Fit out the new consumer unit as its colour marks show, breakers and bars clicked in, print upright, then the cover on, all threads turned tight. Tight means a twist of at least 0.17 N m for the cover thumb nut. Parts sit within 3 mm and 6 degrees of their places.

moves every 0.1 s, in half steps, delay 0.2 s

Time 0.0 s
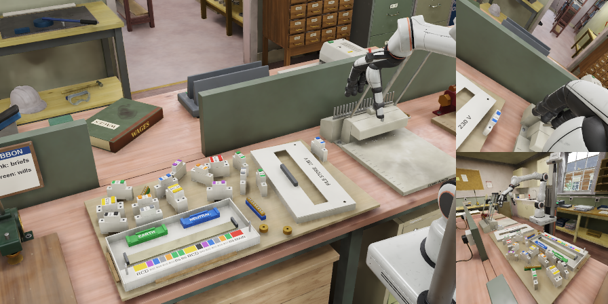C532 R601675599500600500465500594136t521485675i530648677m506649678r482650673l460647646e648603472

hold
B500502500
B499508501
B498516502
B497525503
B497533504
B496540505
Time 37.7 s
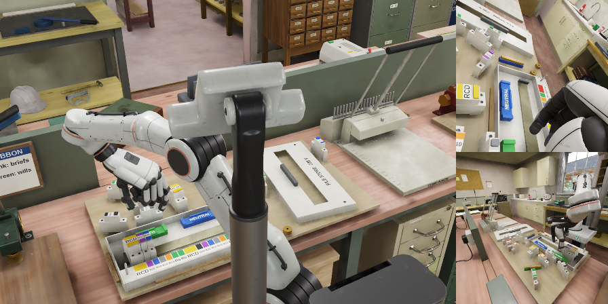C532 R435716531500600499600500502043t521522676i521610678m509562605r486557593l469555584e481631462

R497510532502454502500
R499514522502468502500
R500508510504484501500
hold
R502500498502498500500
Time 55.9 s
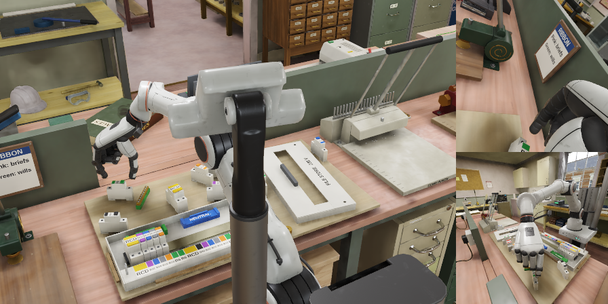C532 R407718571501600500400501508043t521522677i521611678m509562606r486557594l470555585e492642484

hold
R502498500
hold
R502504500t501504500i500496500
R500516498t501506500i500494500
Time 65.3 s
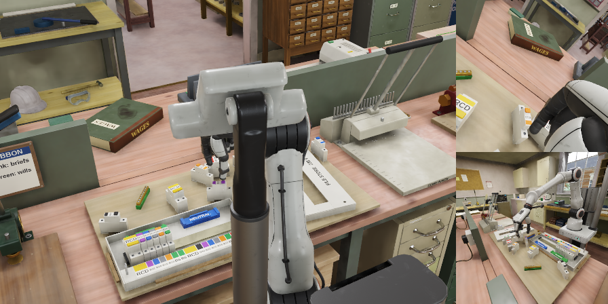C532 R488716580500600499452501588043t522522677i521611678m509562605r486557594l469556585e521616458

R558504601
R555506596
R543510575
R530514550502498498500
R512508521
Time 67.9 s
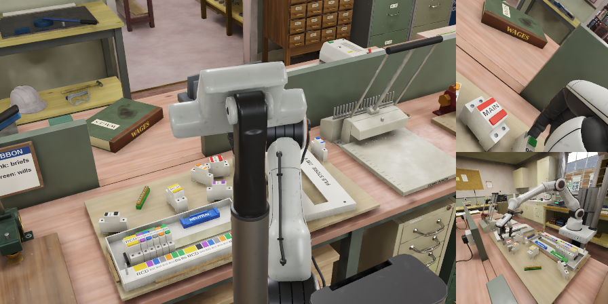C532 R504727609500600501451499587024t521535677i521598679m509562605r486557594l470556585e526632484

Rt501512497i502488497m500500496r500500496l500500496
Rt501516496i502484496m500500495l501500496
Rm500500495r500500496l501501496
R500498498m500500496r500500496l501501496
Rm500500496r500500496
Rm500500496r500501496l500501497
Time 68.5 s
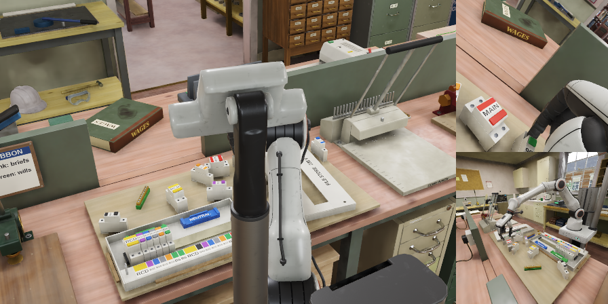C532 R504727609500600501451499587022t521536676i522596678m509562599r486557589l470556580e526632484

Rm500500496r500501496l500501497
Rm500500496r499501496l500501497
Ri502484496m500500496r499501496l500501497
R500482498m500501496l500501497
R501454496r500502498l500501498
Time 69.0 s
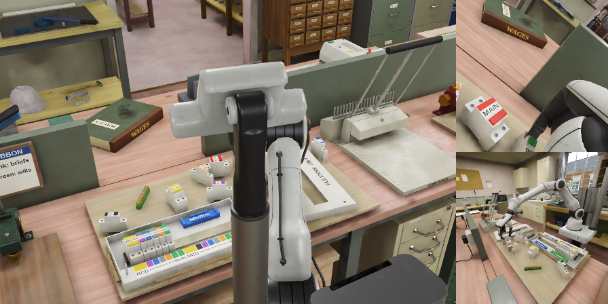C532 R504727609500600501451499587022t521536676i521596678m509562593r486558583l470558575e526632484

R495426485500512500500
R486406468500530500500m500501499r500502498
R477416454500542500500
R474442451500544500500
R476468452498544500500
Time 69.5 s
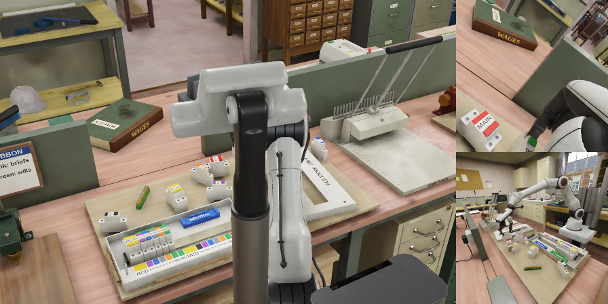C532 R502711605499600501464499593023t521536676i521596678m509564590r486560580l469559573e523623472

R477482454498544498500
R475488454498546498500
R474494451498546498500
R474498449498546498500
R473500447498548498500
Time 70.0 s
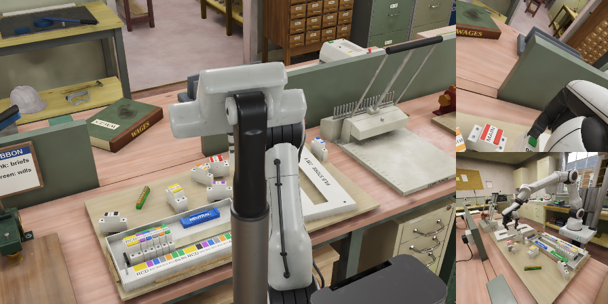C532 R496705592498600501506499600023t521536676i521596678m509564589r486560580l469559572e519617458

R472498443498556498500
R469498436498562498500
R469498436498562498500
R469500436496562499500
R467502435496562499500
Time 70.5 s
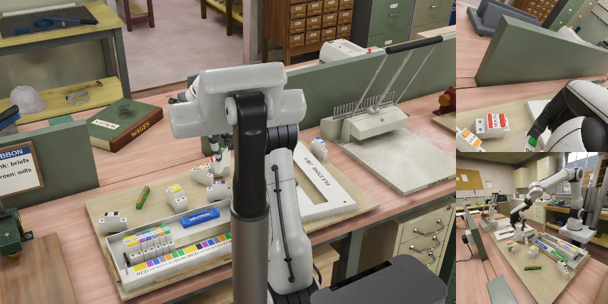C532 R488704577499600502554499584023t521536676i521596678m509564589r486560580l469559572e514615453

R467502435496562499500
R467500435496562499500
R468502433494564499500
R469502436494562499500
R469502436496562499500
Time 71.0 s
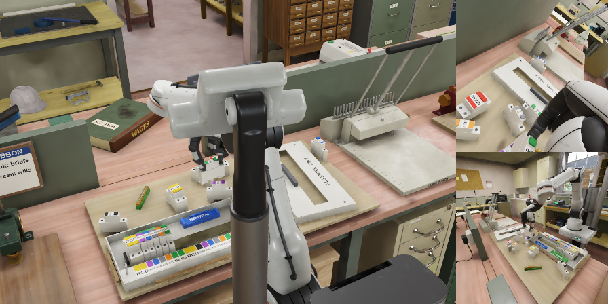C532 R480704562499600503589500545023t521536676i521596678m509564589r486560580l469559572e507617455

R469502434496562501500
R469504434496564501500
R469504436496562501500
R469504434496562501500
R469506434496562501500
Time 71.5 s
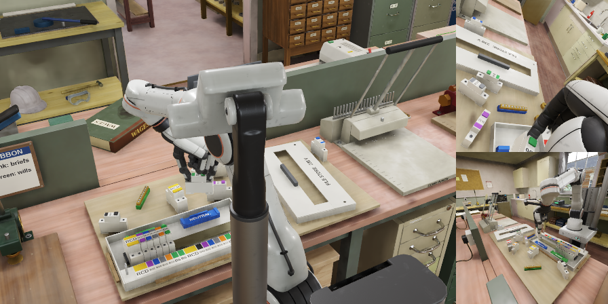C532 R471704543500600502598501482023t521536676i521596678m509564589r486560580l469559572e498623462

R469510434496564501500
R469516436496562501500
R469522436498564502500
R471532436498562502500
R474542441497554503500
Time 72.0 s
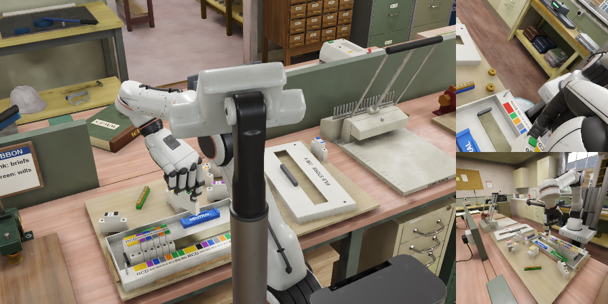C532 R462707526500600502573501431023t521536676i521596678m509564589r486560580l469559572e496624464

R483550457497538503500
R491546476497522503500
R498526489497510503500
hold
hold
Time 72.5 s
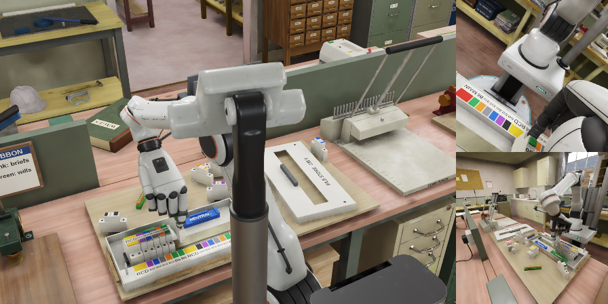C532 R457719516501600501543501410023t521536676i521596678m509564589r486560580l469559572e497624464

hold
hold
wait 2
R504500499
hold
hold
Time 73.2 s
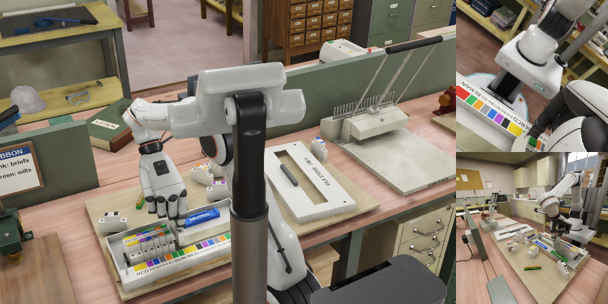C532 R457719516499600500543501410023t521536676i521596678m509564589r486560580l469559572e497624464

hold
R495504497498500500500
R487510495496502499500
R487516495
R493520494
R499520496
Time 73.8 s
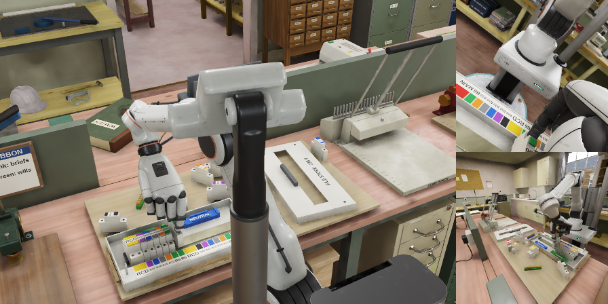C532 R455721515500600499542499409023t521536676i521596678m509564589r486560580l469559572e495626466

R500516498
R500516498
R502516498
R502516498
R502522498
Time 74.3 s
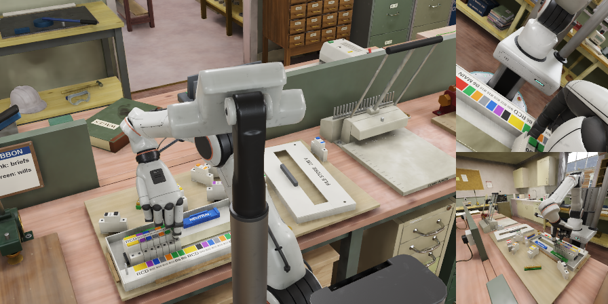C532 R454726515500600499542499409023t521536676i521596678m509564589r486560580l469559572e494627467

R502526498
R502528500
R502518500
R502506500
R502496500
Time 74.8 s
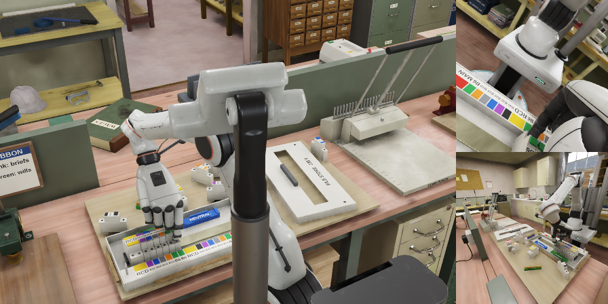C532 R454727514500600499542500409022t521536676i521597678m509564589r486560580l469559572e494627467

R502488500
hold
hold
R502492498t501511498i502487497
R502494498t500504499i500496499
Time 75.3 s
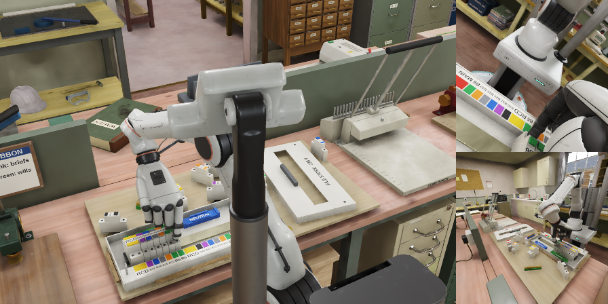C532 R454726515500600499542499409022t521537676i521597678m509564589r486560580l469559572e494627466

R502492498t500499500i500501500
R502488500t500499500i500501500
R502472500t500498500i500502500
R502458498t500498500i500502500
R502452498t500494500i500505500m500499502r500499502l500499502
R502460498t500490500i500509500m500499508r500496504
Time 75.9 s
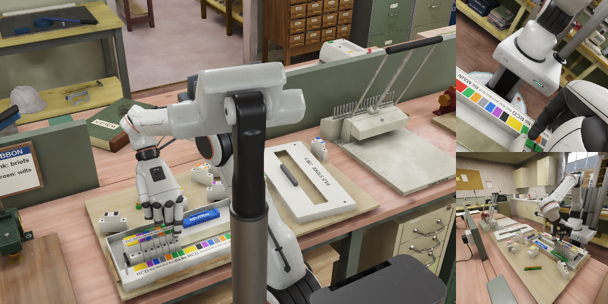C532 R454722515500600499542499409026t521535676i521599678m509564589r486560580l469559572e495626466

R502476498m500497511r500498508l501497507
Rm500498510r500499506l501498505
Rm500500508r500500504
Rr500500503l501498504
Rm500501503r500500503 B500499500
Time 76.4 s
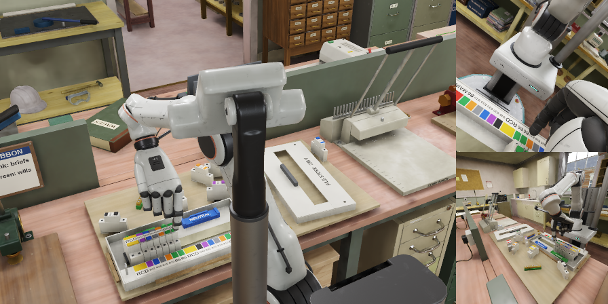C532 R454715515500600499542499409039t521525676i521609678m509561602r486558587l469556579e496624464

Rr500500503l501499503 B500491500
Rm500500501r500500503l500500502 B500478499
Rr500500503l500501502 B500463498
Rr500500503 B500451498
Rl500501501 B501444498
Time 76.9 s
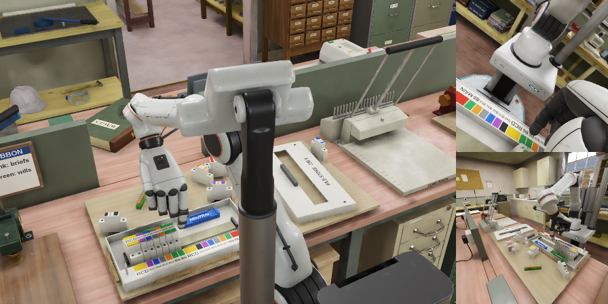C532 R460715517500600499542499409040t521524676i521609678m509562605r486557592l470554583e500625466

B501443498
B500447498
B500455498
B500468498
B501484499
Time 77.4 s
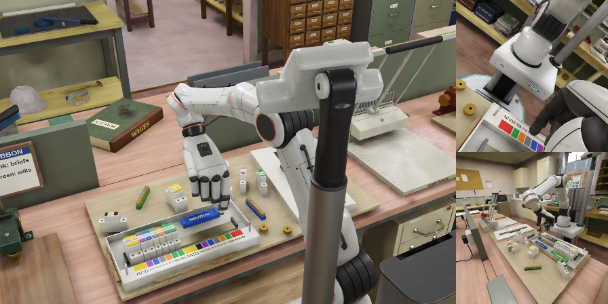C532 R489715532500600499541499409040t521524676i521609678m509562605r486557594l469555584e530625481

hold
hold
hold
hold
R502498500500498500500
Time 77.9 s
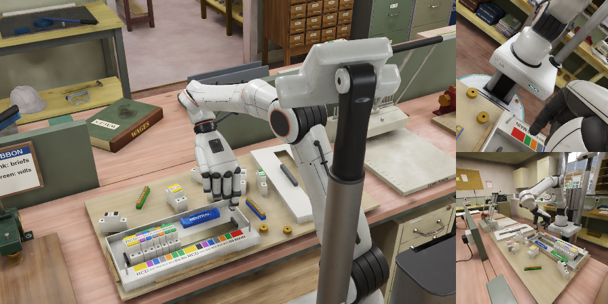C532 R492715534500600499541499409040t521524676i521609678m509562605r486557594l469555584e534625483

R497498504500488500500t500498500i500502500
R491498506500474500500
R484500509500460500500
R479500514500450500500
R476498516502444500500
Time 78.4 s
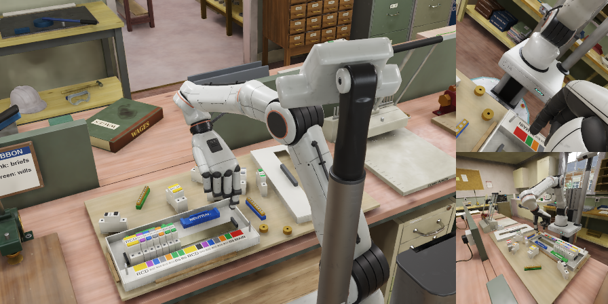C532 R490715536500600498557499418042t521523676i521611678m509562605r486557594l469555584e531626484

R476498516502440500500
R476498516502440500500
R476498517502442498500
R478498518502442498500
R476500516502440500500
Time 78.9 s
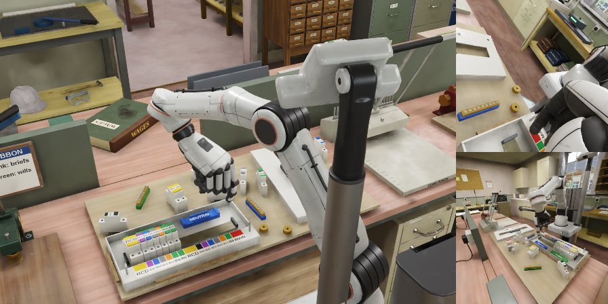C532 R484715541500600499591499459042t521522676i521611678m509562605r486557594l469555584e524628481

R478498516502442500500
R478496516502442500500
R478498516502442502500
R476498516502442502500
R478498516502442502500
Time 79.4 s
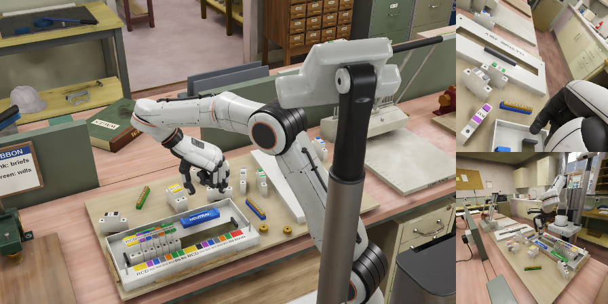C532 R477715545501600499599499515042t521522676i521611678m509562605r486557594l469555584e523625475

R478498516502442502500
R478496516502442502500
R478496516502442502500
R479498514502442502500
R479498514502442502500
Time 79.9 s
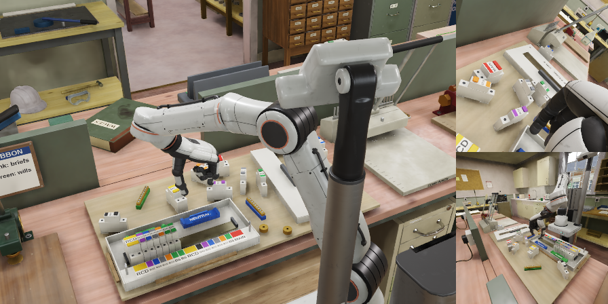C532 R470715550501600499579500561043t521522676i521611678m509562605r486557594l469555584e527622470

R476498516502440502500
R478498516501442504500
R478498518501442504500
R480496516501442504500
R480498516501442504500
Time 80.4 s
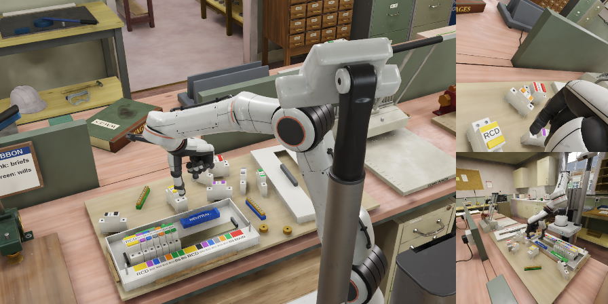C532 R463715554501600500535500594043t521522676i521611678m509562605r486557594l469555584e534617465

R478500516501442504500
R478502518501442504500
R480502518499444504500
R482504517499446504500
R483506515499448506500
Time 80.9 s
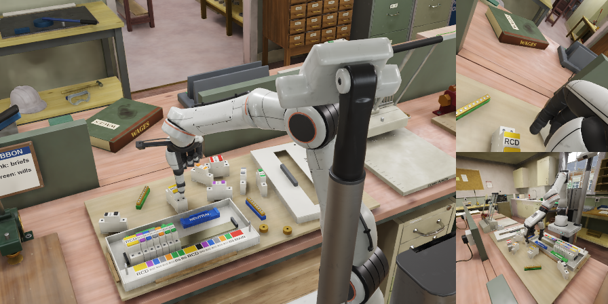C532 R456716559502600500475500597043t521522676i521611678m509562605r486557594l469555584e540615464

R487510514499460506500
R492510511501476504500
R497506504501490504500
hold
hold
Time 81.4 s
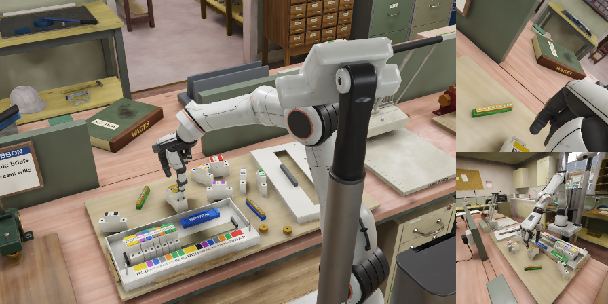C532 R452719562501600500446500584043t521522676i521611678m509562605r486557594l469555584e540616468

R504498501
hold
R504508499t500506500i500495500
R505524497498500500500
R505534497i500494500
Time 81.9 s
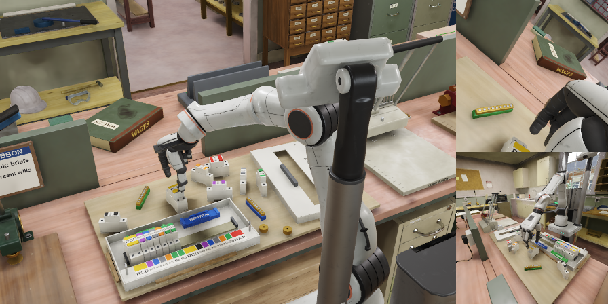C532 R452719562499600500446499584041t521523676i521610678m509562605r486557594l469555584e541616468

R502534498t500504500i500494500
R502522498t500504500i500494500
R502512498i500494500
R502506498t500504500i500494500
Rt500503500i500494500
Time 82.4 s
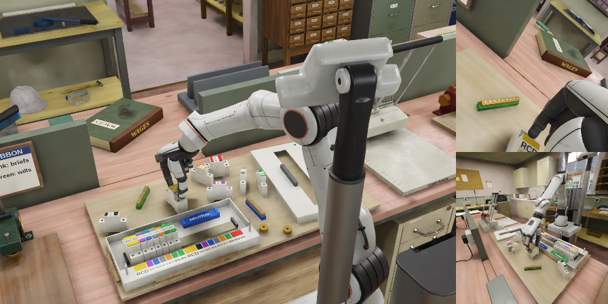C532 R452727562500600499446500584030t521530676i521602678m509562605r486557594l469555584e539617470

Rt500503500i500494499
Rt500504500i500494499
Rt501503500r500500499
Rt501509498i501491498m500500496r500500496l501501497
Rt501514497i502486497m500499495l501501496
Rt501514497i502485496r500500496
